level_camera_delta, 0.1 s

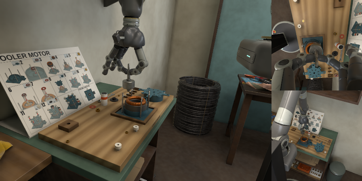R -19 174 682, -1 100 -1, -84 0 54, 5, tips 0 -17 157, 30 95 176, 0 12 160, -30 108 170. Camera 379, 2 34 94, 100 -6 0

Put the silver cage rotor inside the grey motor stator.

R529511518501501500495t500511493i500500500m500480487r500499501
